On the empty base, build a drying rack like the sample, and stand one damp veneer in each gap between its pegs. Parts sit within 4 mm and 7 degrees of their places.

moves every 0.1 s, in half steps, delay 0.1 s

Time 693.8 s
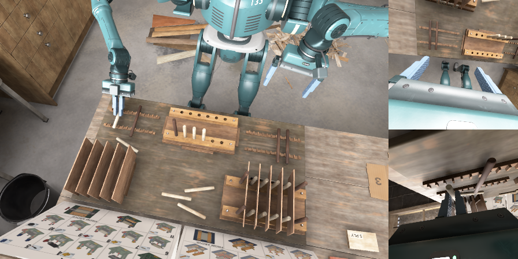C564 R427709368488571431598499482011e409657476 L568655359484598486405488527110e645622391

R542448499519520476500e497488464
R554456501527530467500
R560462501533534461500
R562470503535534459500
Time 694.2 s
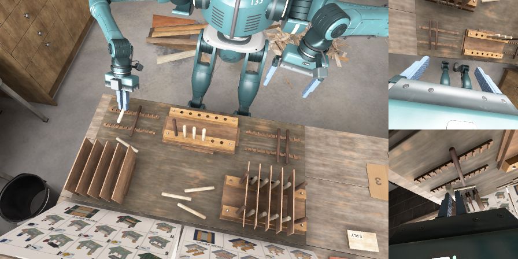C564 R437699368493583445593485465011e409655469 L568655359484598486405488527110e645622391

R564474503535534459500
R566476504533534461500
R568476502533534461500
R568476502533534459500
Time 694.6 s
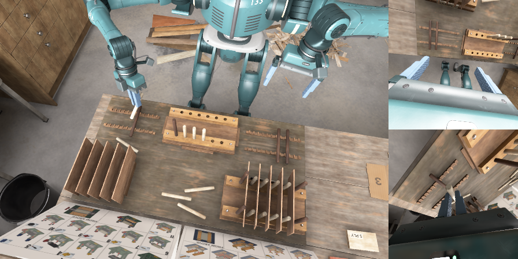C564 R451693369508594467574472438011e411654455 L568655359484598486405488527110e645622391

R570476502533534459500
R570478502533534459500e513494458
R572480500533534459500
R572482500533534459500
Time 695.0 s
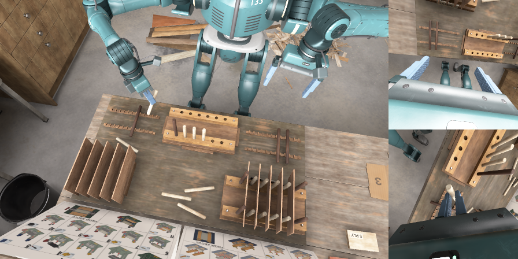C564 R466688370531594487546473416011e414653444 L568655359484598486405488527110e645622391

R572484500533534459500
R572484498533534459500
R576488496533534461500
R578494496529532463500
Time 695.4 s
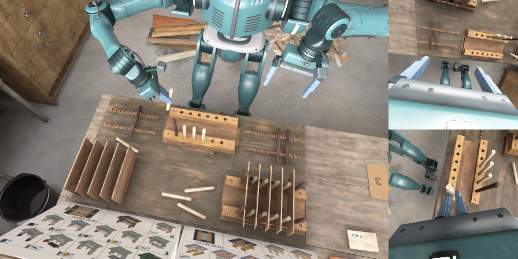C564 R481685370556583498517486402011e417655438 L568655359484598486405488527110e645622391

R578512496523524471500
R570528496514516482500
R546538497506508492500
R518538500
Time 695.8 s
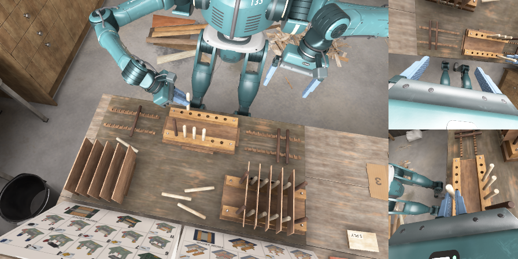C564 R497688369570571500500500400011e419660434 L568655359484598486405488527110e645622391

R504524502
R500510500500500500500
hold
R500502500
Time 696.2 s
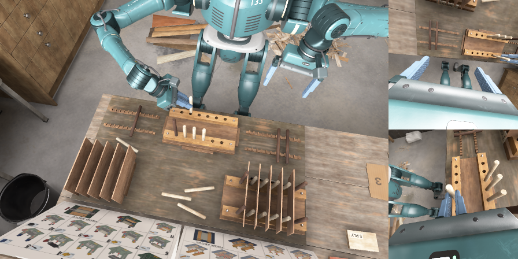C564 R498692369571571499499500400011e420662434 L568655359484598486405488527110e645622391

hold
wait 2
R496506500498500502500
R494514502
R496518502
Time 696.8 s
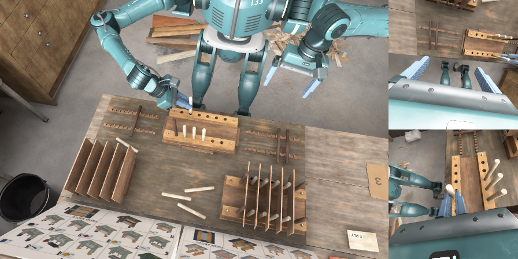C564 R498693369570571499499499400011e420662434 L568655359484598486405488527110e645622391

R498518500
R500520500
R500522500
R500520500
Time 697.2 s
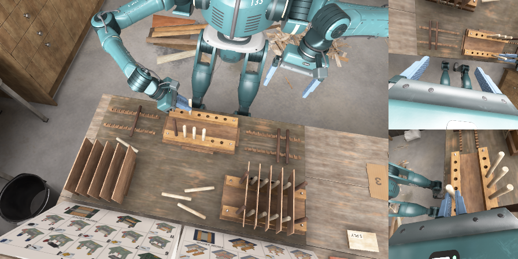C564 R498697369570571499499499400011e420664435 L568655359484598486405488527110e645622391

R500518500
R500512500
hold
hold
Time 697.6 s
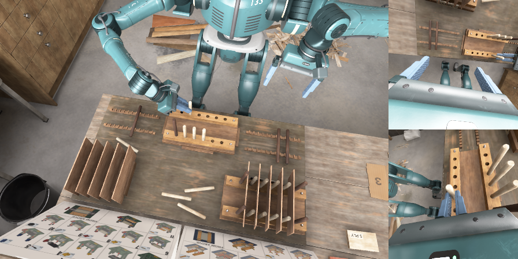C564 R498700369570571499499499400011e420665435 L568655359484598486405488527110e645622391

R500502500500500500510
hold
R500500500
hold
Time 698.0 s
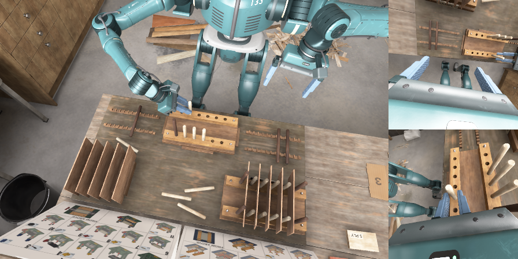C564 R498701369570571499499499400021e420665435 L568655359484598486405488527110e645622391

R496488500
R488472500
R480454500
R476442499
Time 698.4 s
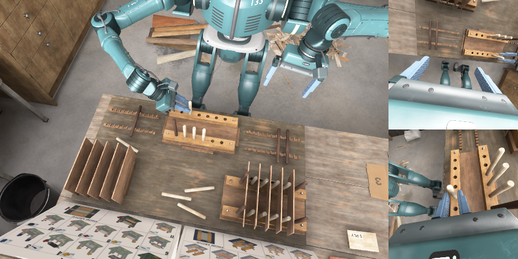C564 R496697369570571499499499400021e419664435 L568655359484598486405488527110e645622391

R468444501498496504500
R456456505492492508500
R448474507486482518500
R444494509477472527500
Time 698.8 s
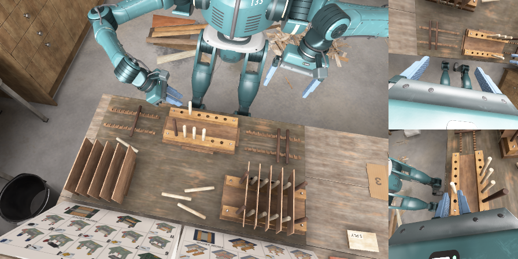C564 R488686370567574499504495400021e418660437 L568655359484598486405488527110e645622391

R446508507473466535515
R446514507471462539500
R446514507469462539500
R446514505469462537500
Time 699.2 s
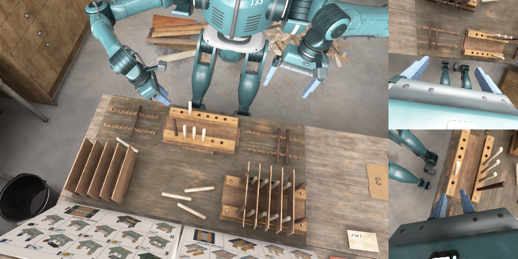C564 R476688371546589496532479407035e417656439 L568655359484598486405488527110e645622391

R448516503469462537500
R450518501469462539500e489484524
R450518501469462539500e489488530 Le502500500
R450518501471462539500
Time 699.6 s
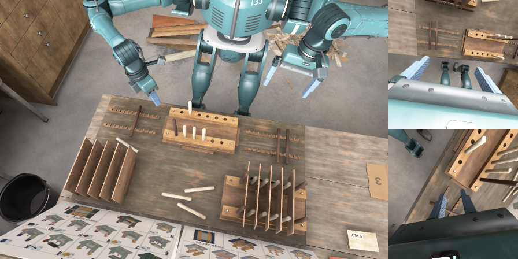C564 R465691372522596484563473427036e415653443 L568655359484598486405488527110e645622391

R450520499469462537500
R452520497469462537500
R454522497469462537500
R456524495469464539500
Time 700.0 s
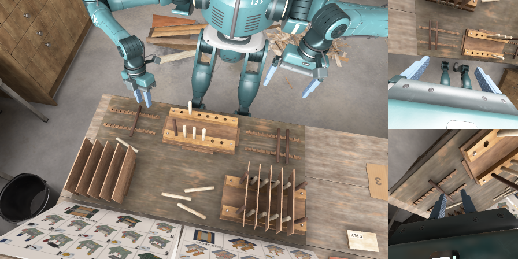C564 R454695371502594465586481454036e412654451 L568655359484598486405488527110e645622391

R458530493471466537500
R460536491475468533500
R468540489481476524500
R480538490490488512500
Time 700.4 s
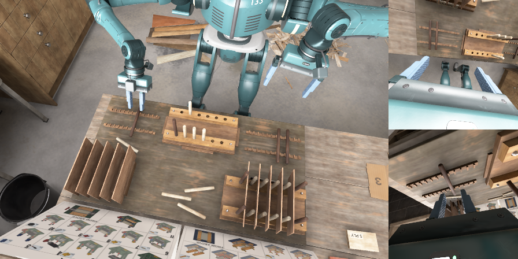C564 R446702369490584446598498479036e410656461 L568655359484598486405488527110e645622391

R490530492
R494514496
R498504500
R500502500500500500500
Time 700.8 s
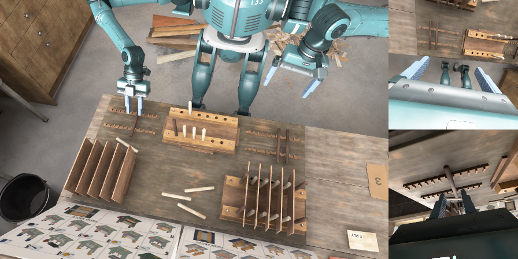C564 R444707367490582444598500482036e410657463 L568655359484598486405488527110e645622391

R500502500
hold
hold
R500516490500498500490
R500532480
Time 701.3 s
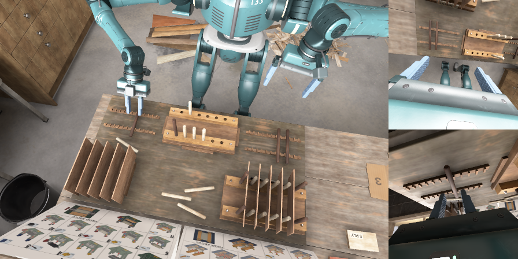C564 R444707368490582444598500482036e410658463 L568655359484598486405488527110e645622391

R500536480500498500500
R498530486
R498520494
R500512496500500500474
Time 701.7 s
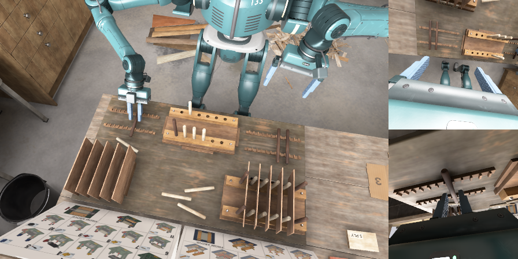C564 R444714364490582443599500483026e410660460 L568655359484598486405488527110e645622391

R500508498
hold
R500504500
hold
